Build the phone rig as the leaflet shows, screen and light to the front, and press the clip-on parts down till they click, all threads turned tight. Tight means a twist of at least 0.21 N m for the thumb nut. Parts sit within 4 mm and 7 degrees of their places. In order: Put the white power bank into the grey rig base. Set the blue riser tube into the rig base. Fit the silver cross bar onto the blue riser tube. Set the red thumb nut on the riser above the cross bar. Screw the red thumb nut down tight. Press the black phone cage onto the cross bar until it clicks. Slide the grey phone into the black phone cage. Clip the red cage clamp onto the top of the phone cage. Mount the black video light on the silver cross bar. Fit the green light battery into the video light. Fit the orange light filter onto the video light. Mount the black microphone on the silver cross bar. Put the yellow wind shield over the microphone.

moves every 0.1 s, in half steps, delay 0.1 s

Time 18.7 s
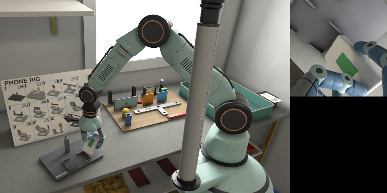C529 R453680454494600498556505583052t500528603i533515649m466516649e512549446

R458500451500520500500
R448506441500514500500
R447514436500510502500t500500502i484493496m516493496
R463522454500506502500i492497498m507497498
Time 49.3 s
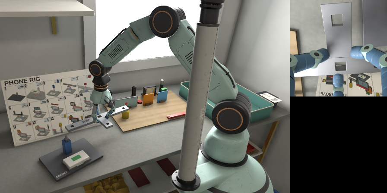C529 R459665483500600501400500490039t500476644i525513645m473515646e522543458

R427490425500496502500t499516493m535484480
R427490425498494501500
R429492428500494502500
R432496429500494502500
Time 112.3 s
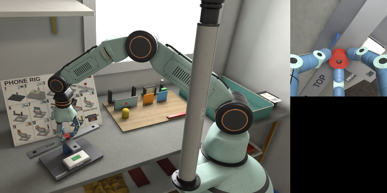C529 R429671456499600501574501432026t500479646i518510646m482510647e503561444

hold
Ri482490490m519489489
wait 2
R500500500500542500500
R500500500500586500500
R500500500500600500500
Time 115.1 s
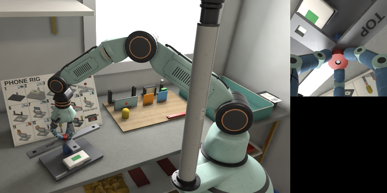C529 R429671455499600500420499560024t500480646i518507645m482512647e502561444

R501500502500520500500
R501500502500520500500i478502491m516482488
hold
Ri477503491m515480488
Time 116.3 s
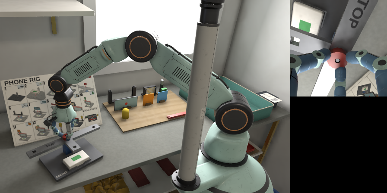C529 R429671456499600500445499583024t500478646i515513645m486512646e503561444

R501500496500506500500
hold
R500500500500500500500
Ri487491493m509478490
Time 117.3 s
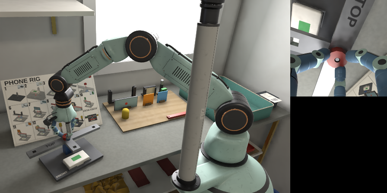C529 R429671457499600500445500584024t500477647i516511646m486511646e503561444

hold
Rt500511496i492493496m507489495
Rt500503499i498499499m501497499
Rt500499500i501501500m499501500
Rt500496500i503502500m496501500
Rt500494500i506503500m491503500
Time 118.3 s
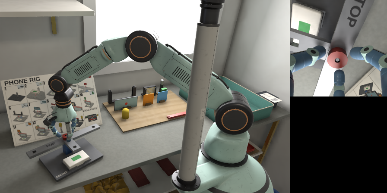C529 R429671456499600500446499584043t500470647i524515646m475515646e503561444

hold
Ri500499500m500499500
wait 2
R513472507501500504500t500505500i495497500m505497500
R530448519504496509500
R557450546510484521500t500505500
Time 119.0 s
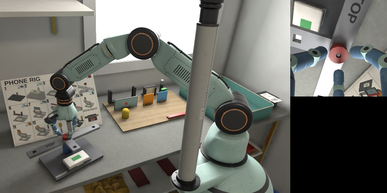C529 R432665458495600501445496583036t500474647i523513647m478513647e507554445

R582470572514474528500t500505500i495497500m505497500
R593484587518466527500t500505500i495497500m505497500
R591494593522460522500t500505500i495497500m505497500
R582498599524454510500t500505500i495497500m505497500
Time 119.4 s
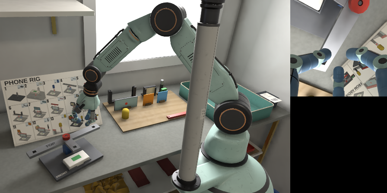C529 R450661476474596511429474566024t500480647i517510647m483510647e525537451

R576498606525448500500t500505500i495497500m505497500
R562498613525446491500t500505500i495497500m505497500
R550496621526444486500t500505500i495497500m505497500
R532496625526444484500t500505500i495497500m505497500
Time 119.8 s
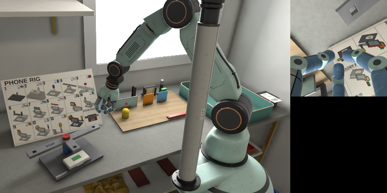C529 R465660501472594518409468526011t500486647i512507647m488507647e533535460

R516498627524444485500t500503499i496498498m504498498
R501498630524444483500t500507497i490495495m510494495
R488496629523448481500t500502500i499500500m501500500
R478496628521456480500
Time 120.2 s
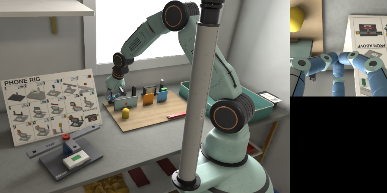C529 R467659529475594523404479482000t500491646i507504645m494504646e533543471

R470498627521464480500i501501501m498501501
R464500617518470484500
R467502599515476487500
R475510572512484491500
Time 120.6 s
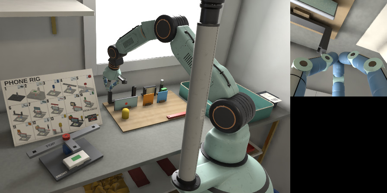C529 R461659555481594529410495457003t500491647i508505646m492505647e527558482

R484516543508492494500
R489512520505496497500
hold
hold
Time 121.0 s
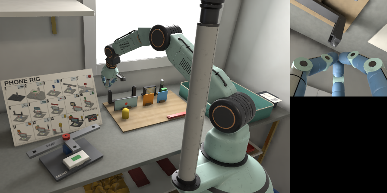C529 R459661561483593532411499453003t500491647i508505646m492505647e525564485

hold
Rt500495499
hold
Rt500495499
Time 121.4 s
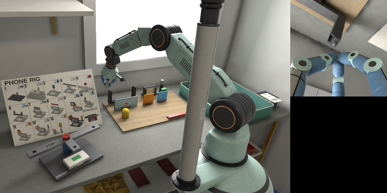C529 R459661561483593532411499454005t500487646i508505646m492505647e525564485

Rt500494499
Rt500494499
Rt500493500
Rt500491501
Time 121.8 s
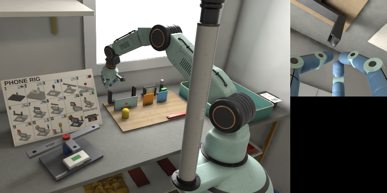C529 R459661561483593532411499454009t500481645i508505646m492505647e525564485

Rt500490501
Rt500490501
Rt500489501
Rt500489501
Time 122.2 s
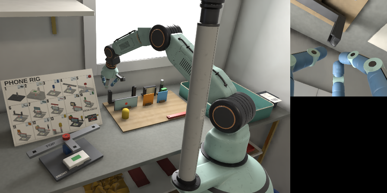C529 R459661561483593532411499454017t500469646i508505646m492505647e525564485

Rt500489500
R500504500t500492500
R500522500500498500500
R502542500
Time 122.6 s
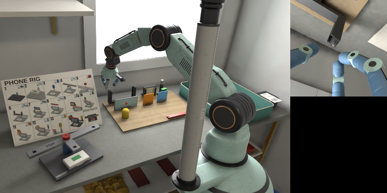C529 R459662561482593532412499453024t500458647i508505646m492505647e525564485

R502552500
R502550500
R505538503
R509526504
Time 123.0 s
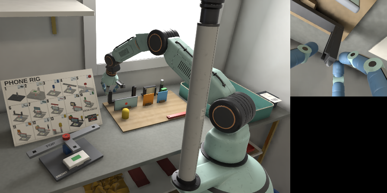C529 R459674561482593532412499453025t500457647i508505646m492505647e523570487

R507512504
hold
hold
Rt500510500
Rt500510502
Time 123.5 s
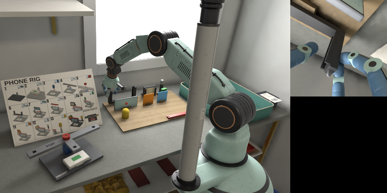C529 R460675562482593532412499453025t500457647i508505646m492505647e523571488

Rt500510502
Rt500511501
Rt500513499
Rt500514498
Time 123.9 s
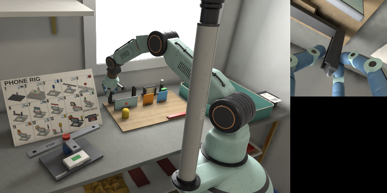C529 R460675562482593532412499453015t500473648i508505646m492505647e523571488

Rt500512498
Rt500516496
Rt500517494
Rt500520492
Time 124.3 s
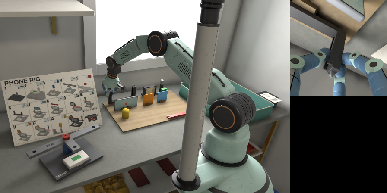C529 R461675562482593532412499453013t500480648i508508647m492509647e523571488

Rt500521489
hold
hold
hold
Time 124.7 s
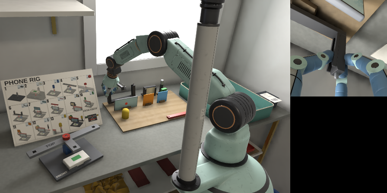C529 R460675562482593532412499453014t500485646i508512648m492512648e523571488

R500484500
R500470500
R502464499
R502468499
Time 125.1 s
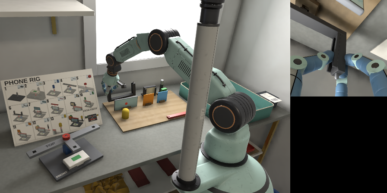C529 R460670562482593532412499453014t500485646i508512648m491512648e524568487

R500480500
hold
hold
R502468490
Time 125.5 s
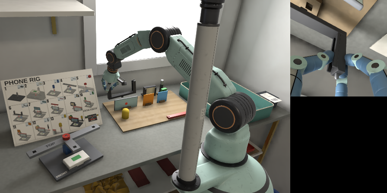C529 R460667562482593532412499453014t500485646i508512648m491512648e525566486

R506438475500498500500
R515432446500496500500
R521446421498496500500
R522462405498496500500
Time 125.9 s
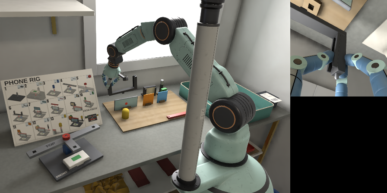C529 R463655551481593531413499451014t500485646i508512647m491512648e529551478

R522480398498494500500
R519492393496494499500
R517496391496494499500
R515498393496492499500
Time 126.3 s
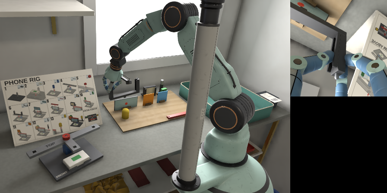C529 R467652527479593529415497447014t500485646i508512647m491512648e534538467

R511498394496492499500
R503498392496494499500
R496498392498494500500
R490498393498492500500
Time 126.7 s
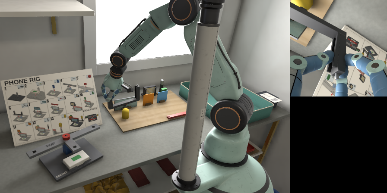C529 R467651504477594527418496443014t500485646i508512647m491512648e537531456

R486498394496492501500
R477498396496492501500
R468498398498494501500
R460498398498492501500
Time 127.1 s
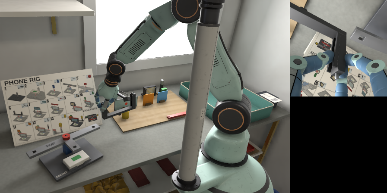C529 R463650483475594524421495439014t500485646i508512648m491512648e537529449

R455496401498492501500
R451496404498492501500
R446498407496494501500
R441498410496494501500
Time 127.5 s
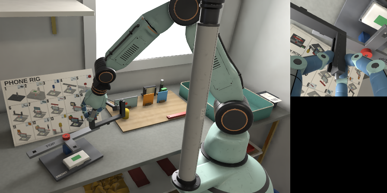C529 R451650459473594521425493434014t500485646i508512648m491512648e531530439

R438496414498492501500
R436498415498492501500
R433500417498494501500
R433502419498494501500
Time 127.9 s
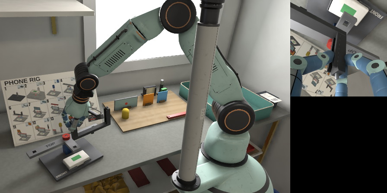C529 R438649442471594518428491431014t500485646i508512647m491512648e525533433

R439506426498494501500
R458516449500496502500
R477524474500498502500
R490518489
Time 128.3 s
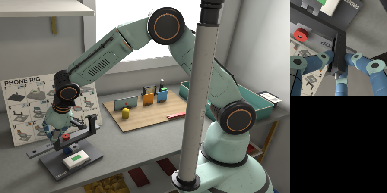C529 R427652429471594517430491429014t500485646i508512647m491512648e516540427

hold
hold
hold
R503502503501498506500
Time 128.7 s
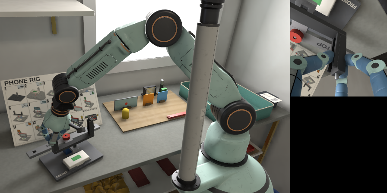C529 R426654428470594516430490429014t500485646i508512647m491512648e515542426

R506506501502498509500
R504508501
R502510500
R500512500
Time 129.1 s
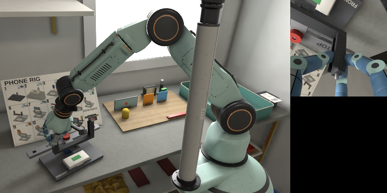C529 R427655428466593516432488428014t500485646i508512647m491512648e515541426

R500512500
R500510500
R502508500
hold
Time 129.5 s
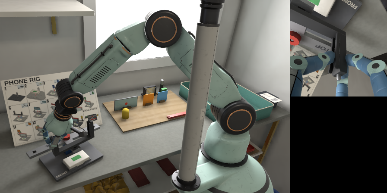C529 R426657428466593516432488428014t500487645i508514648m491514648e514542426

R501504502500500500500
hold
hold
R503492503
